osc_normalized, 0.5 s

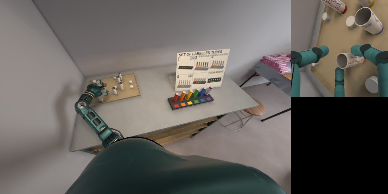R 673 131 82, 70 -32 -64, -58 26 -77, 47, tips 0 -31 152, 28 16 152, -28 16 153. Base. Head -18 53. Camera 100 -23 641, 56 -19 -80, -32 -95 0

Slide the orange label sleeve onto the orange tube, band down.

[0.000, 0.000, 0.000, 0.000, 0.000, 0.000, 0.46, 0.000, 0.000, 0.000, -0.029, -0.020, 0.007, 0.036, -0.021, 0.001, 0.000, 0.000, 0.000, 0.000, 0.000]
